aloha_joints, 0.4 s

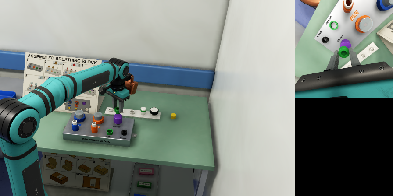R joints 40 -4 106 0 78 10, 481 -354 943, 0 0 -100, 76 64 0, 30. Base. Camera -713 -251 1845, 80 -17 -57, -16 -98 5
[0.699, -0.076, 1.852, -0.003, 1.360, 0.172, 0.28, 0.000, 0.000, 0.000]

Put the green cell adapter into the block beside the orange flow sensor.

[0.715, -0.195, 2.032, -0.002, 1.303, 0.077, 0.24, 0.000, 0.000, 0.000]
